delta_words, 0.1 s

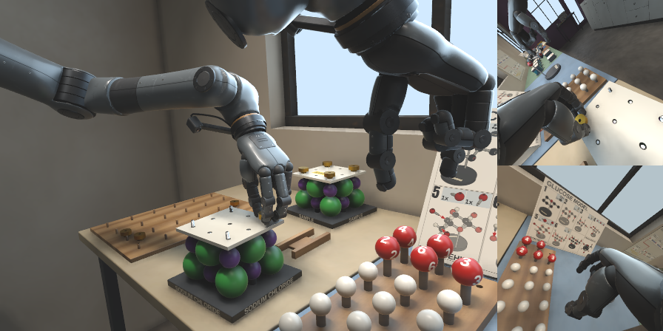R 161 85 331, 0 100 0, 97 0 22, 40, tips 17 8 124, 27 84 125, 6 44 75, -13 40 67. L 11 202 576, 0 100 1, -50 -1 87, 17, tips 18 -30 123, 25 -63 125, 6 -64 125, -13 -41 58. Base. Camera 329, -2 20 98, 100 8 0

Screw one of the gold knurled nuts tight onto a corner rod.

R right 1 down 1 away 1 tipaway 0 close 1t500500500i500500500m500500500r500500500 L right 1 up 1 away 2 cw 21 close 14t500496499i500502499m500502499r500500500 B500500500
